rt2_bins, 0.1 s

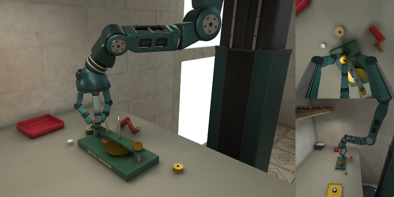R 433 -108 78, 0 0 -100, -74 67 0, 24, tips 0 -21 152, 18 10 152, -17 10 152. Base. Camera 628 484 340, -51 -80 -31, -84 54 0

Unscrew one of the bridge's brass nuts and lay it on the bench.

0 128 128 128 128 128 83 203 128 128 128 129 129 128 127 129 128 128 128 128
